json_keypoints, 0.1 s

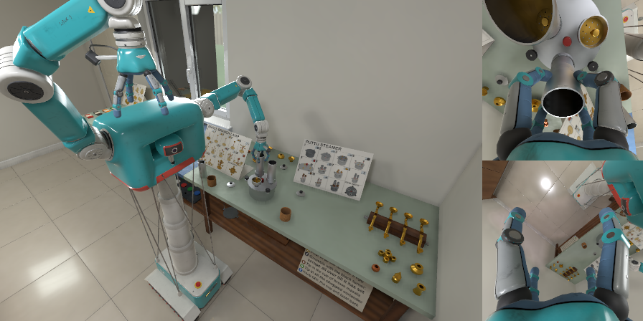R 365 -209 787, 0 0 -100, 0 100 0, 126, tips 0 -73 123, 72 0 123, 0 72 123, -72 0 123. L 269 489 229, 1 0 -100, 31 -95 0, 44, tips 0 30 122, 29 0 123, 0 -28 122, -28 0 122. Base. Camera 873 -490 970, -51 66 -55, 79 61 0
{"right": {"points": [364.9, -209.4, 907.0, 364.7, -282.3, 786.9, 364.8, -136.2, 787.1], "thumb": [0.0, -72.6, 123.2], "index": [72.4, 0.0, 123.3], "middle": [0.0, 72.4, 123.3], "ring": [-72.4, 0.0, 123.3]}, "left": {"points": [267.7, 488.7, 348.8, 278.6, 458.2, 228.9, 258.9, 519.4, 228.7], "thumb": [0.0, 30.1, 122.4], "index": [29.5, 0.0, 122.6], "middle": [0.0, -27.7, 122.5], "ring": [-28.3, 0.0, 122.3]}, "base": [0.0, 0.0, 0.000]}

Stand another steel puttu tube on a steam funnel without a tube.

{"right": {"points": [364.9, -209.5, 906.9, 364.7, -282.4, 786.8, 364.8, -136.3, 787.1], "thumb": [0.0, -72.5, 123.2], "index": [72.3, 0.0, 123.3], "middle": [0.0, 72.3, 123.3], "ring": [-72.3, 0.0, 123.3]}, "left": {"points": [268.1, 488.7, 343.6, 276.9, 465.2, 223.7, 261.7, 512.5, 223.6], "thumb": [0.0, 2.9, 108.9], "index": [-7.5, 1.0, 100.6], "middle": [0.0, 8.3, 101.5], "ring": [7.7, 1.0, 101.3]}}
